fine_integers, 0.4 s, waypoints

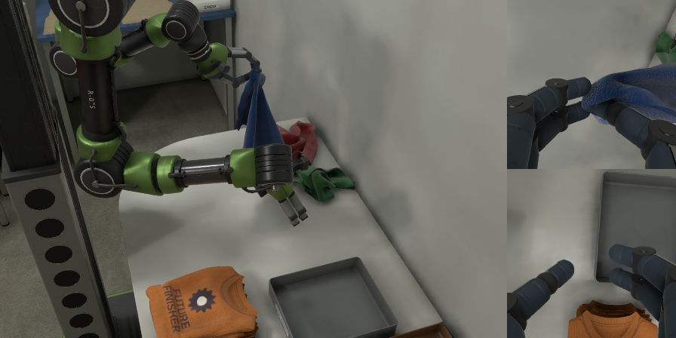R 419 -274 253, 38 0 -93, 16 -99 7, 30, tips 0 -24 146, 12 23 146, -12 23 146. L 437 77 418, 91 0 -42, -42 -17 -89, 0, tips 0 6 142, 12 -9 145, -12 -8 144. Base. Camera 61 -1103 1152, 23 72 -65, 95 -30 0
41935,-27408,25264,30360,2621,5966,3029,0,-2410,14571,1152,2346,14641,-1151,2312,14635,43732,7688,41755,-16742,14106,-10709,0,0,551,14189,1152,-896,14481,-1152,-751,14406,0,0,0

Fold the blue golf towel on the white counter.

41917,-27403,25289,30365,2620,5965,3052,0,-2478,14578,1151,2394,14650,-1151,2338,14643,43720,7687,41784,-16742,14100,-10713,0,0,-1687,12809,1151,1080,13478,-1151,1027,13512,-2,2,0
